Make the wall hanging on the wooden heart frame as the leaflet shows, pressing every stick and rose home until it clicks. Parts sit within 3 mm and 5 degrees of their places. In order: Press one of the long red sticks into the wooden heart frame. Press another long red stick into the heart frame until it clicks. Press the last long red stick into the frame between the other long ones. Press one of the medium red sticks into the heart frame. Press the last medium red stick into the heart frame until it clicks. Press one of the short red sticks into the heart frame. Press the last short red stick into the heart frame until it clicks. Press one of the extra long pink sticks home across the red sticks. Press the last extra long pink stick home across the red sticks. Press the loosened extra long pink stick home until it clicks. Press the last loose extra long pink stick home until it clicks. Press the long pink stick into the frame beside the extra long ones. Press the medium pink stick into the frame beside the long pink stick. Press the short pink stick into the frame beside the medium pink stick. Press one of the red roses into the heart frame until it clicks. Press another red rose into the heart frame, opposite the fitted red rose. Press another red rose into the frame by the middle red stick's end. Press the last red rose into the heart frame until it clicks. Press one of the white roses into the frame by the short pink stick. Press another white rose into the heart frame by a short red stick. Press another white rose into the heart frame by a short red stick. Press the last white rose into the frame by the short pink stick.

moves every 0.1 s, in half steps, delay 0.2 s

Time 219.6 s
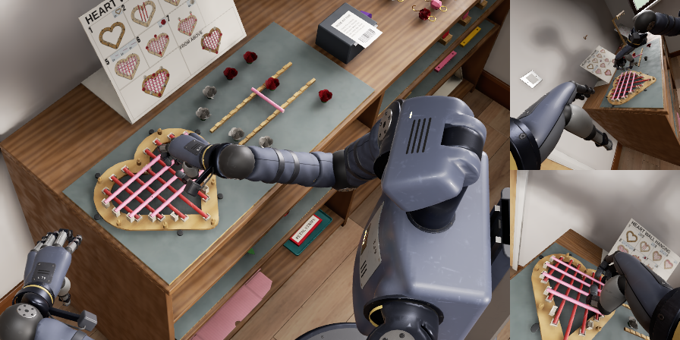C557 R479876493473596511430473566008t518531606i518563607m507544574r490541566l479539559e575877497 L436847417508591540491540409096t515512623i521394624m504394625r487393622l472396602e498824346

R504516513507484483500
R508522515510478477500
R511526522512472474500
R514528528513466468500
R519526535512462463500
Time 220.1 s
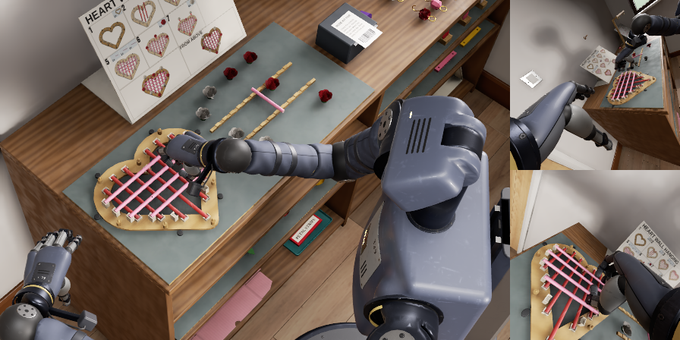C557 R481881497488598515416482551008t518531606i518563607m507544574r490541566l479539559e575874504 L436847417508591540491540409096t515512623i521394624m504394625r487393622l472396602e498824346

R524524540512458461500
R529522547511454459500
R532516554509452457500
R537508561507448457500
R544502566503446458500
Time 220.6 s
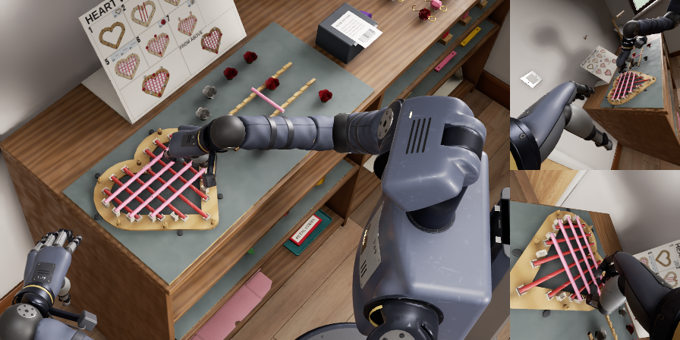C557 R489887509516595527402513513008t518531606i518563607m507544574r490541566l479539559e576865519 L436847417508591540491540409096t515512623i521394624m504394625r487393622l472396602e498824346

R550496571498446461500
R557490576490446464500
R560486578483448467500
R562482579475452476500
R561476574470456485500e543460533
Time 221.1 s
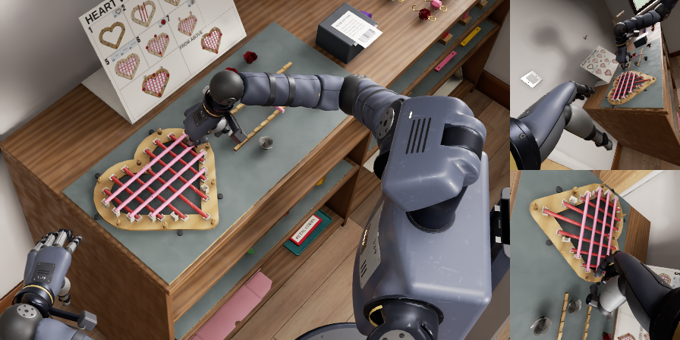C557 R504885529532588535417544465008t518531606i518563607m507544574r490541566l479539559e582850535 L436847417508591540491540409096t515512623i521394624m504394625r487393622l472396602e498824346

R559470572466460495500e545470523
R554472567465466505500e546476515
R551480563470478511500e545484509
R548490554475488514500
R547494550480496513500
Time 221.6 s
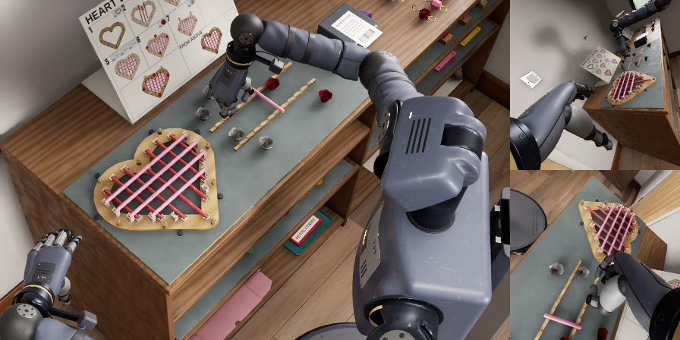C557 R519879547523595519436530429008t518531606i518563607m507544574r490541566l479539559e595842541 L436847417508591540491540409096t515512623i521394624m504394625r487393622l472396602e498824346

R545494548482498513500
R544494543486500514500e535500495
R540494539490500515500e535496497
R537492536492500513500e529494498
R531490531494500511500e523496498
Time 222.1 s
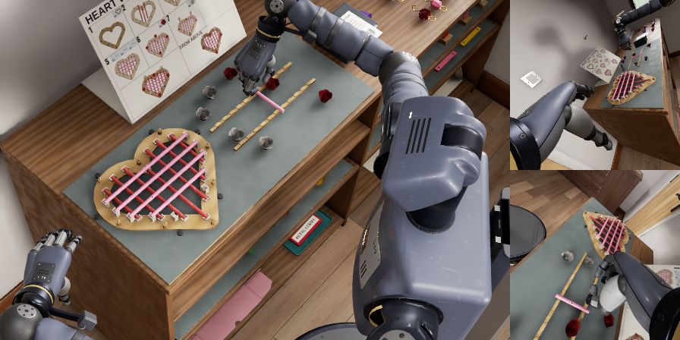C557 R530878558509600504435509425008t518531606i518563607m507544574r490541566l479539559e605842540 L436847417508591540491540409096t515512623i521394624m504394625r487393622l472396602e498824346

R525492524496500510500e519496497
R520494517497500508500e514496498
R512496512e510496500
R507498505500502502500e506498501
R502498502
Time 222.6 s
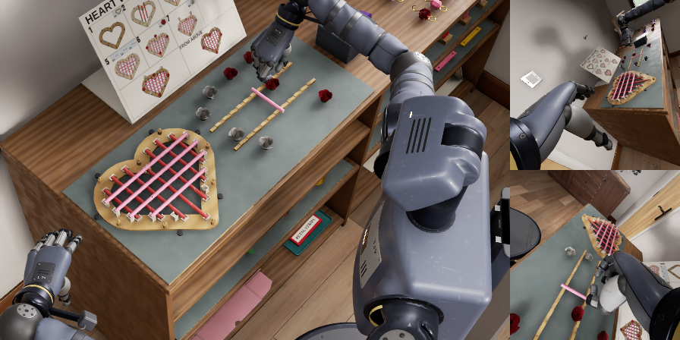C557 R536876564500600500434500425008t518531606i518563607m507544574r490541566l479539559e610841539 L436847417508591540491540409096t515512623i521394624m504394625r487393622l472396602e498824346

R500500500500500500500
hold
hold
R500514500
R500532498
R502556498
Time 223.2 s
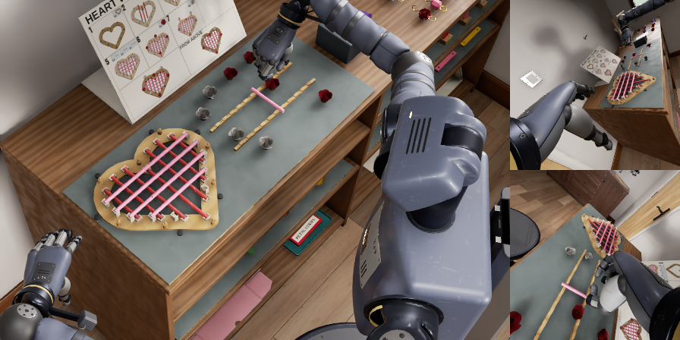C557 R536877565500600500434500425008t518531606i518563607m507544574r490541566l479539559e610841539 L436847417508591540491540409096t515512623i521394624m504394625r487393622l472396602e498824346

R502572500
R504578503
R505572505
R502554500
R497532495
